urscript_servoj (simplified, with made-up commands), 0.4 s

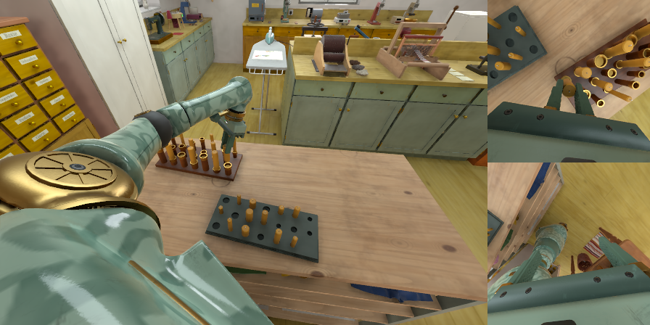R joints 142 74 -119 125 -111 121 -172, 329 -336 368, 0 1 -100, 0 -100 -1, 110. L joints 55 55 -45 69 121 -144 -131, 435 498 152, -30 6 -95, 23 97 -1, 22. Torso joints 432. Base. Camera 95 58 613, 50 51 -70, 71 -70 0
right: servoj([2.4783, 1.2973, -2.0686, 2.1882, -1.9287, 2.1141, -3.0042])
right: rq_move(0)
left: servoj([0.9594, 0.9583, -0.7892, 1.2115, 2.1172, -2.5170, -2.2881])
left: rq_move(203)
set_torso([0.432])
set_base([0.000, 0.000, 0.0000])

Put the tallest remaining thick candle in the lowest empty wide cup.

left: servoj([0.9229, 0.9407, -0.7618, 1.1990, 2.0500, -2.4749, -2.3324])
left: rq_move(255)
set_base([0.000, 0.000, -0.0003])
